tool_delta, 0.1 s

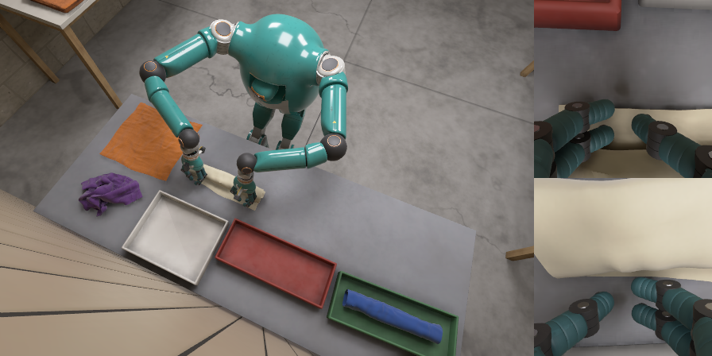R -283 1081 486, -10 97 -24, 91 0 -40, 13, tips 0 -16 146, 12 15 147, -12 14 146. L -75 1082 393, -11 97 -23, -91 0 42, 13, tips 0 16 145, 12 -15 147, -12 -14 147. Base. Camera 1116, 2 91 42, 100 -2 0

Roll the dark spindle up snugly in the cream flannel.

R497500487500500500499t500500500i500500500m500500500 L503500487500500500501t500500500i500500500m500500500 B500500500
